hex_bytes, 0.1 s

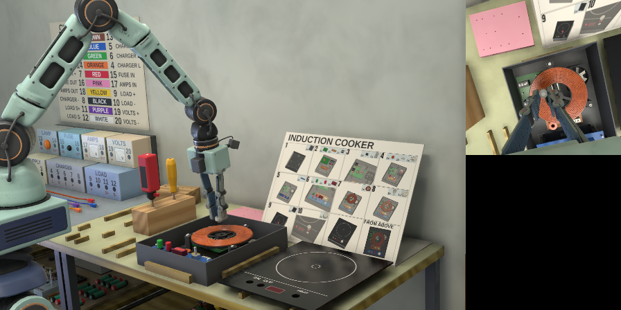R -74 516 1682, 8 99 10, 74 0 -68, 18. Base. Camera 613, -1 21 98, 100 7 0

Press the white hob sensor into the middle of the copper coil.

79C87981F800800800EF0800800800
